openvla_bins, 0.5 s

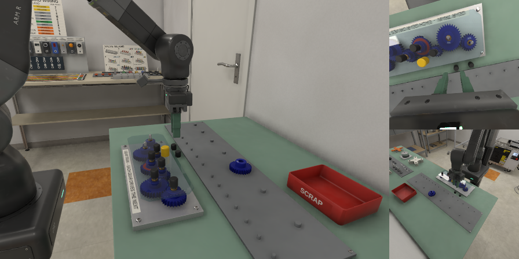R -55 4 684, -2 93 36, -20 -36 91, 29. Base. Camera 323, 3 -93 -35

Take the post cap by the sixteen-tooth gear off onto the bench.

94 143 89 127 175 146 67 128 128 128
